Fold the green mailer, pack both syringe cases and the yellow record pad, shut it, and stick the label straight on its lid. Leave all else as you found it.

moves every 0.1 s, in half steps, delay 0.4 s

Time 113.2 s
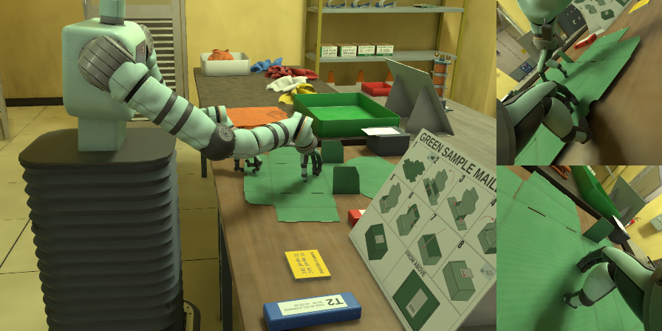C520 R544639596500600500560500580051t510508604i517574605m503571604e477590528 L496640604508597479407515534015t511478588i514439591m505463562e423611676

L524502501t503508504
L524504501
L516496499t500504503
L506486498
L502476499502498496500t498501502
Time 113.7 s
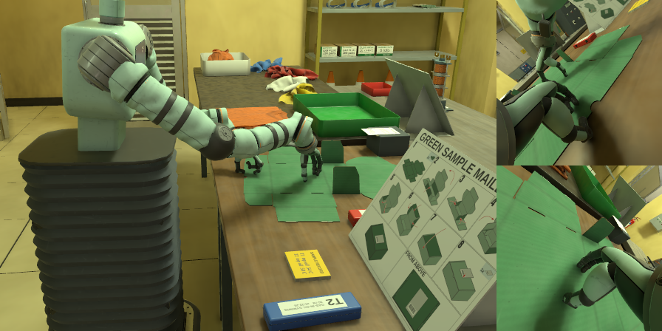C520 R544639596501600500560500580051t510508604i517574605m503571604e477590528 L498642605508597479407515534016t514480589i514439591m505463562e423611676

L504470499507498493500t499498500
L509466499511498491500t499498499
L513466498512500490500t500498498
L511478498
hold
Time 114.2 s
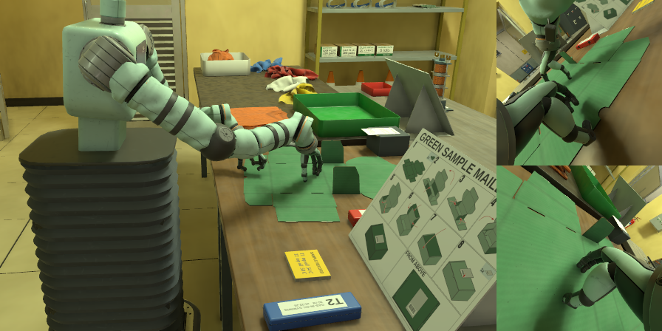C520 R544639596500600500560499580051t510508604i517573605m503571604e477590528 L500638605509598481407515533021t514485592i514439591m505463562e426610676

hold
hold
L474514500493500507500
L452530500486500511500
L461530499489502509500
L481524500494502506500
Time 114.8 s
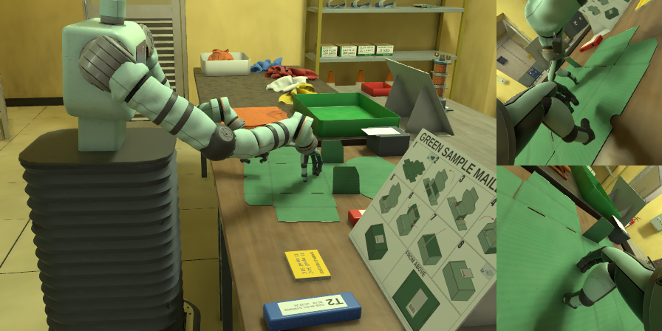C520 R544639596500600500560500580051t510508604i517574605m503571604e477590528 L502633605514598487408518534019t514483590i514439591m505463562e428611674

L496520501
L503516498498500501500
L506516498e504498502
L507514500
L510508501
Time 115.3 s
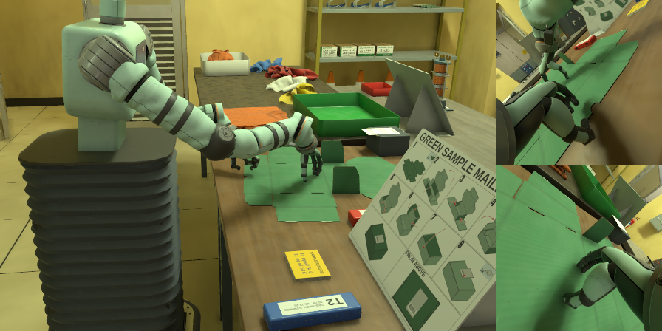C520 R544639596500600500560500580051t510508604i517574605m503571604e477590528 L494639605508598479407515534019t514483590i514439591m505463562e421611676

L517506501
L522506500t498500502
L522506500
L522506500
L524506501t497498502
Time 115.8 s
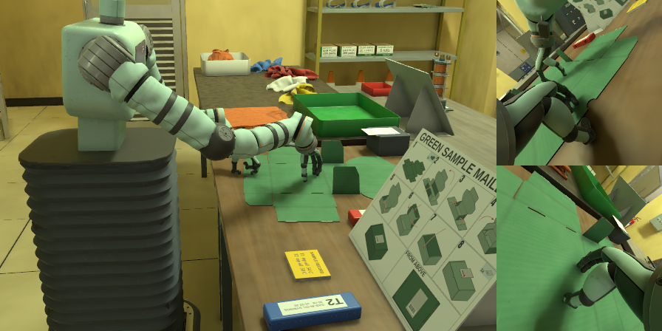C520 R544639596501600500560500580051t510508604i517574605m503571604e477590528 L495642605507597479407514534019t515483589i514439591m505463562e422611677

L521502499t495496501
L516496499
L512490500t493492498
L510486501t493490497
Lt493488496
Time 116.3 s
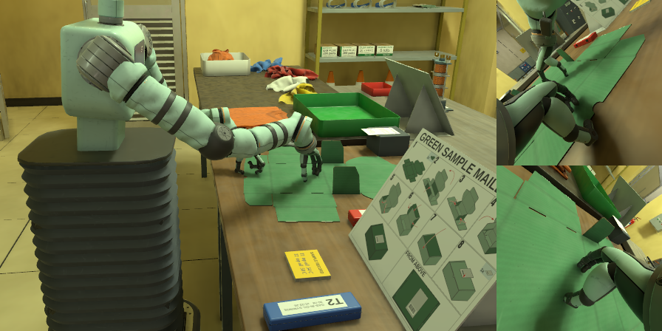C520 R543639596501600500560500580051t509509604i516574605m503572604e477590528 L499642605507597479407514534023t518487592i514439591m505463562e425610676

L508494502t493487495
L498498501t493486494
L489502502t494485493
L485504503
L484504501
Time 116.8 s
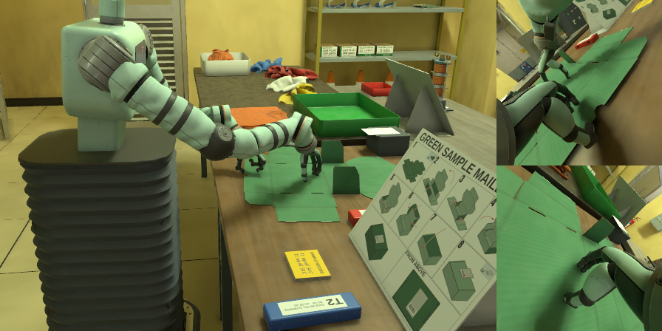C520 R543639596501600500560500580051t509509604i517574605m503571604e477590528 L500640604507597479407514534025t516489593i514439591m505463562e426610676

L491510501
L500516500t501501501
L512510500t503506504
L521502499t503508504
L526502500t504507504
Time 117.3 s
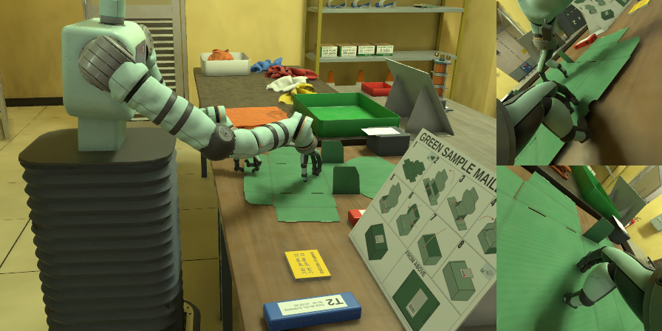C520 R544639596500600500560500580051t509508604i517574605m504571604e477590528 L496640604508597479407515534013t510476587i514439591m505463562e422611676

L526504500t503505503
L516496499t501503503
L506486498
L503476498504500495500t499500501
L504470499507498493500t499499499
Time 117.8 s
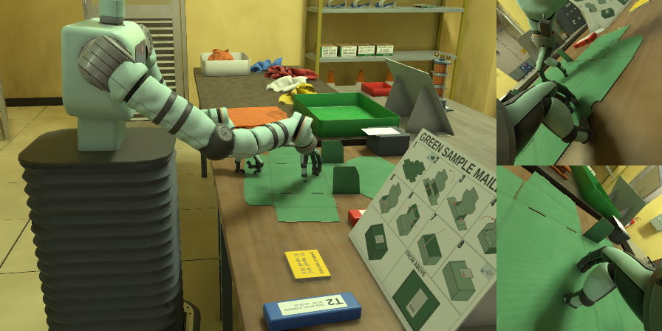C520 R543639596501600500560499580051t509509604i517574605m503571604e477590528 L498642605507597479407515534018t514482589i514439591m505463562e424610676

L509466499511498491500t499498499
L513466498512498490500t499498499
L509480499
L504492499
hold
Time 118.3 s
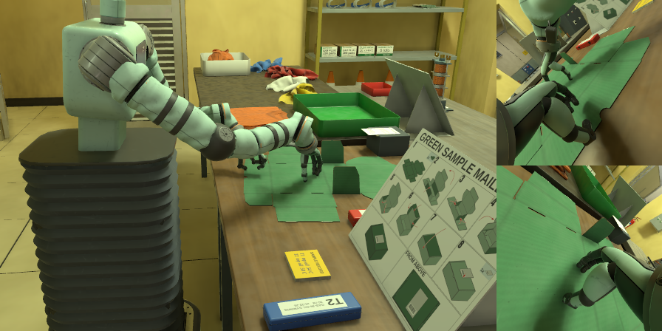C520 R544639596500600500560499580051t510508604i517573605m504571604e477590528 L500637605510598482407516534021t515484592i514439591m505463562e426610675

hold
L500500500
hold
hold
hold
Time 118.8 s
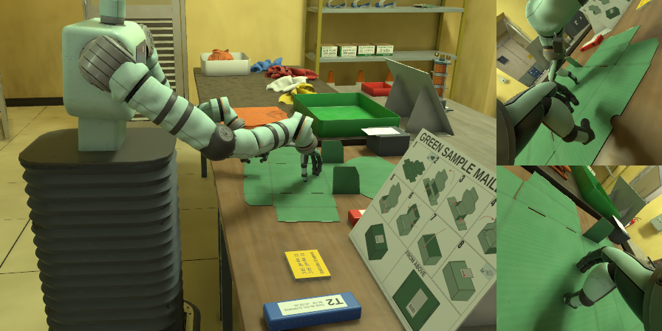C520 R544639596500600500560499580051t510508604i517573605m504571604e477590528 L502633605515598487408518534019t514483591i514439591m505463562e428611674

L476514499493502507500
L454530499486502511500e464498521
L461530499489502509500
L480524499494502506500
L494518499
L503516501498500501500
L506516501
L506514498
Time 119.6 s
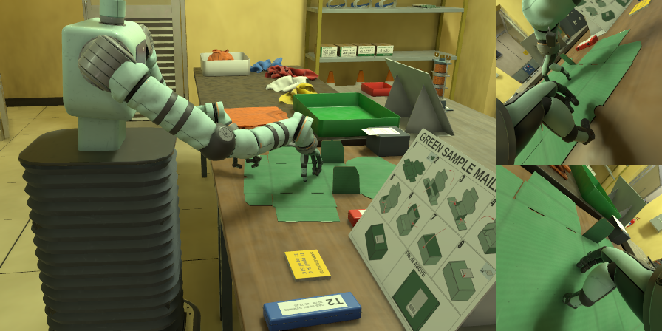C520 R544639596500600500560499580051t510508604i517573605m503571604e477590528 L495638605509598480407515534019t514483591i514439591m505463562e422610677

L512508500
L519508500
L522506500
L523506499
L523506499t498499502
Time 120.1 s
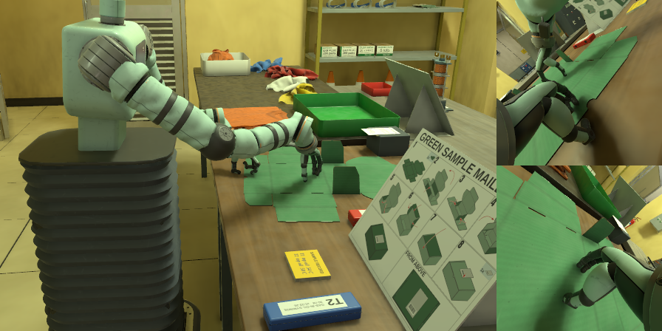C520 R544639596500600500560499580051t510508604i517574605m503571604e477590528 L495642605508597479407515534019t514483590i514439591m505463562e421611677

L523506499
L521502499t496496501
L516496499t494494499
L513490498t494492498
L509486499t493490497
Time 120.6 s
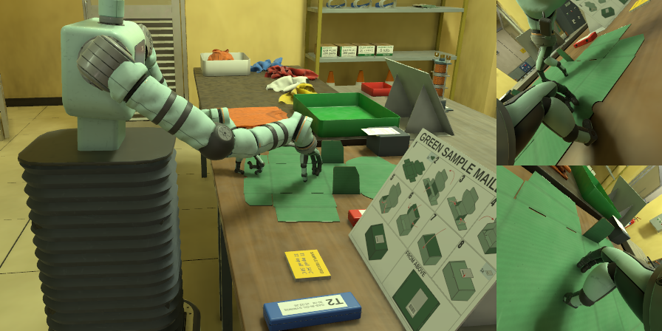C520 R543639596501600500560500580051t509509604i516574605m503571604e477590528 L499642605507597479407514534022t517486591i514439591m505463562e425610677

Lt493488496
L507494500t494487495
L498498501t494486494
L489502502t495485494
L484502501t496487494
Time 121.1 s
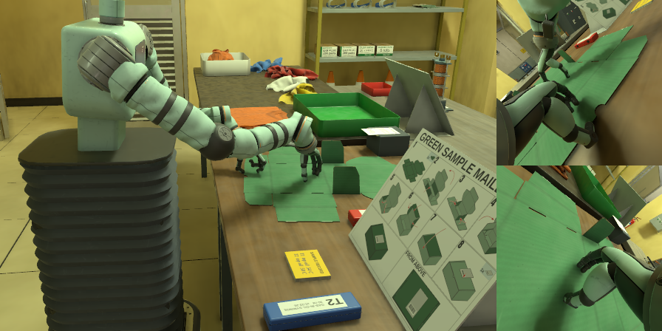C520 R543639596501600500560500580051t509509604i517574605m503571604e477590528 L500640604507597479407514534025t516489593i514439591m505463562e426610676

L484504501
L493510500t499495497
L502516499t502504503
L512510500t503508504
L521502499t503508504
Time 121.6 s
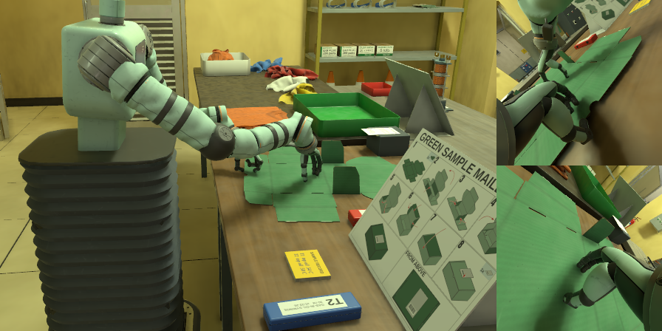C520 R544639596500600500560500580051t509509604i517574605m504571604e477590528 L496640604508597479407515533015t511479589i514439591m505463562e423610677

L523502499t503507503
L523502499t502504503
L516496499
L506484498t499501503
L504476499505500497500
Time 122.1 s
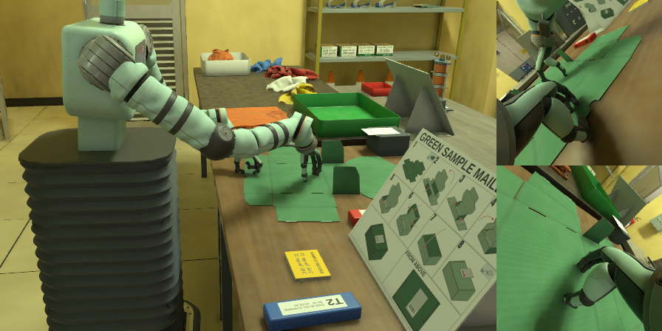C520 R544639596501600500560499580051t509508604i517574605m504571604e477590528 L497642605508597479407515534015t512479588i514439591m505463562e423610677

L504470499507498493500t499499500
L509466499509498492500t499498499
L513468498511500491500
L511480498507500493500
Lt500499499
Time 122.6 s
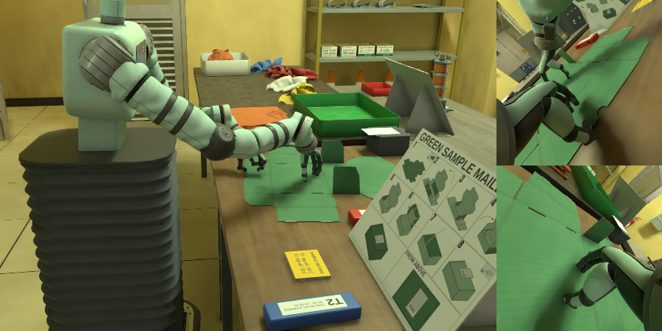C520 R544639596500600500560499580051t509508604i517573605m504570604e477590528 L500639605508598479407515534021t515484592i514439591m505463562e426610676

hold
L500498500
hold
hold
L476516499493500507500
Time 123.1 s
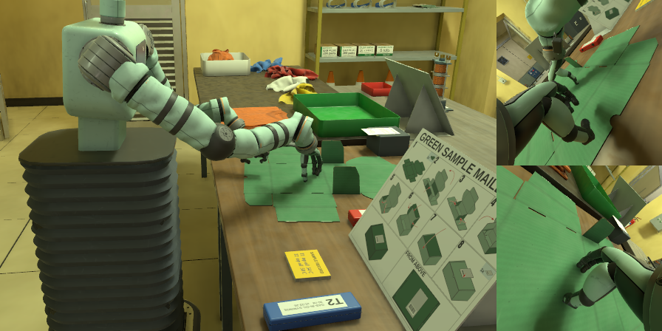C520 R544639596500600500560499580051t509508604i517573605m504571604e477590528 L502633605515598487408519534018t514482590i514439591m505463562e428610674

L454530499487502513500
L461528499488502510500
L481524500
L496520501498500504500
L502516499
L504516499500500500500
L507514500
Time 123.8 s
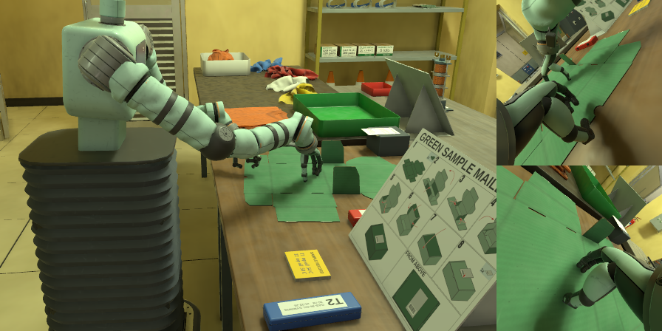C520 R544639596500600500560499580051t509508604i517573605m503571604e477590528 L495637605509598480407515534018t514482590i514439591m505463562e422611677

L512508500
L519506500e518496502
L523506499t499501502
L524506501
L523506502
